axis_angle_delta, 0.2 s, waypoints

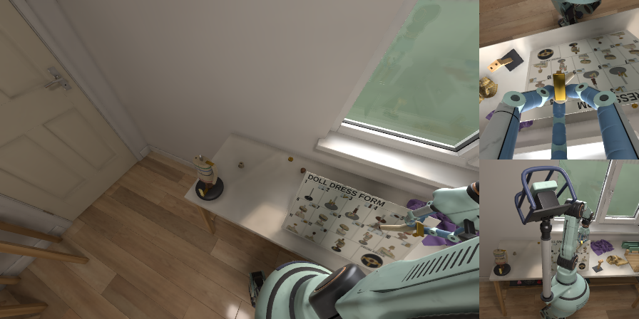R 128 -293 335, -4 4 -100, 96 28 -3, 14, tips 0 -14 147, 15 9 147, -12 7 146. Base. Camera 45 202 790, 61 -6 -79, -10 -99 0

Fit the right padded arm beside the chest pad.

position: 4.0 3.9 0.3; rotation: 0.11 -0.01 0.99 9.1; gripper: 0.1; thumb: 0.0 1.6 -0.8; index: -1.9 -1.3 -1.2; middle: 1.8 -1.0 -1.1
base: 0.0 0.0 0.0
